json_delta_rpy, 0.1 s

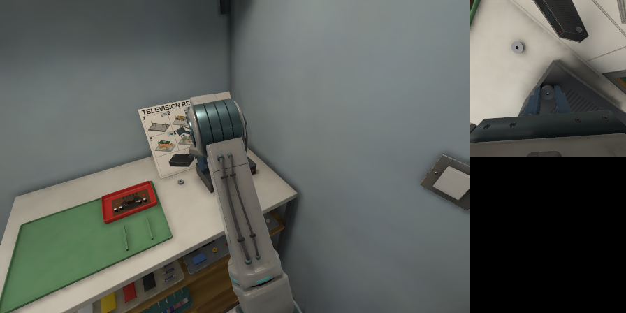R 645 -107 925, 0 0 -100, 67 -74 0, 24. Base. Camera 0 108 1484, 69 -39 -61, -49 -87 0

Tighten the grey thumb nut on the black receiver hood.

{"arm": {"position": {"x": 0.4, "y": 0.0, "z": -0.1}, "rotation": {"roll": 0.1, "pitch": 0.1, "yaw": -3.5}, "grip": 0.18}}
